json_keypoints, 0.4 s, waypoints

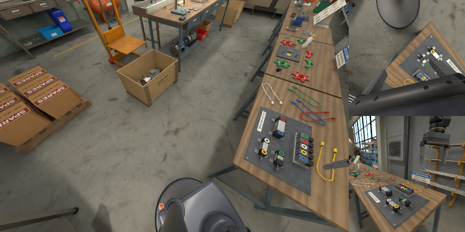R 467 -22 336, 0 0 -100, 0 100 0, 110. Base. Head 63 57. Camera -27 214 758, 25 48 -84, 89 -45 0
{"arm": {"points": [466.8, -21.8, 456.2, 466.6, -86.7, 336.1, 466.6, 43.3, 336.3]}, "base": [0.0, 0.0, 0.000], "head": [1.098, 0.997]}

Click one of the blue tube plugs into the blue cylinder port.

{"arm": {"points": [466.1, -20.9, 456.5, 466.0, -85.8, 336.4, 466.0, 44.2, 336.6]}, "base": [-16.1, 104.3, -0.100]}
